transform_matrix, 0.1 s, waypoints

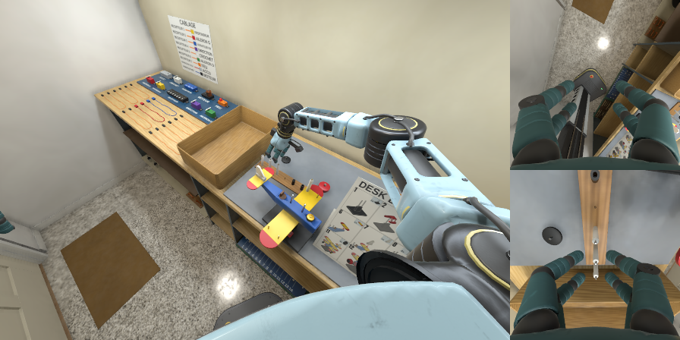R 606 -306 137, 15 9 -98, -49 87 0, 30, tips 19 -23 131, 19 23 131, -19 23 131, -19 -23 131. L 360 356 414, 0 0 -100, 81 -59 0, 56, tips 19 36 131, 19 -36 131, -19 -36 131, -19 36 131. Base. Head -21 50. Camera 126 -27 701, 59 -23 -77, -35 -94 0
right matrix: -0.858 -0.491 0.152 0.606 -0.483 0.871 0.087 -0.306 -0.175 0.001 -0.985 0.137; gripper: 0.030; thumb: 0.019 -0.023 0.131; index: 0.019 0.023 0.131; middle: -0.019 0.023 0.131; ring: -0.019 -0.023 0.131
left matrix: 0.593 0.806 0.001 0.360 0.806 -0.593 -0.003 0.356 -0.002 0.002 -1.000 0.414; gripper: 0.056; thumb: 0.019 0.036 0.131; index: 0.019 -0.036 0.131; middle: -0.019 -0.036 0.131; ring: -0.019 0.036 0.131
base: 0.000 0.000 0.000
head: -0.361 0.880

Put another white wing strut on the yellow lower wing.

right matrix: -0.858 -0.491 0.152 0.606 -0.483 0.871 0.086 -0.306 -0.175 0.001 -0.985 0.127; thumb: 0.019 -0.024 0.131; index: 0.019 0.023 0.132; middle: -0.019 0.023 0.132; ring: -0.019 -0.023 0.132
left matrix: 0.593 0.805 0.003 0.361 0.805 -0.593 -0.001 0.356 0.001 0.003 -1.000 0.414; gripper: 0.057; thumb: 0.019 0.037 0.131; ring: -0.019 0.037 0.131
